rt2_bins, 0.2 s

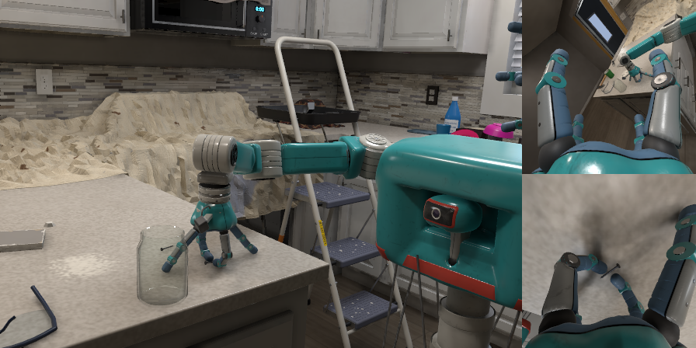R 598 -208 -2, 0 0 -100, -6 -100 0, 12, tips 0 -13 110, 96 0 108, 0 12 110, -94 0 110. L 336 185 367, 58 -81 -7, -81 -59 2, 126, tips 0 73 123, 73 0 123, 0 -73 123, -73 0 123. Camera 1111 541 372, -62 -75 -21, -77 63 4

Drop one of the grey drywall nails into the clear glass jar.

0 128 128 128 128 128 128 244 128 130 128 128 128 128 128 126 128 128 128 128 128 128 128 128 128 128 0 128 128 128 128 128 128 128 128 128 128 128 128
